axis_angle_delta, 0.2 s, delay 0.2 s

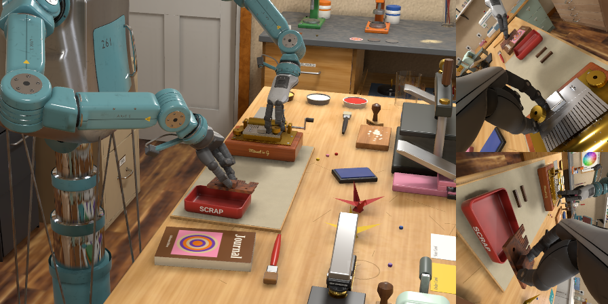R 490 -262 106, 57 -6 -82, 2 100 -6, 8, tips 16 30 124, 16 62 126, 7 45 63. L 513 137 91, 0 -1 -100, 0 100 -1, 5, tips 1 -32 125, 30 -59 126, 7 -45 70. Base. Camera 843 -1717 755, -22 90 -36, 97 25 2

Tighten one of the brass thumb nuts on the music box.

right position: 0.0 0.0 0.1; gripper: 0.0; thumb: 0.1 1.5 -0.5; index: 0.2 -1.6 -0.5; middle: 0.0 0.0 0.0
left position: 0.0 0.0 0.0; rotation: -0.22 0.13 -0.97 0.1; gripper: 1.7; thumb: 1.2 0.9 0.0; index: -1.1 -0.9 -0.1; middle: 0.0 0.0 0.0
base: 0.0 0.0 0.0
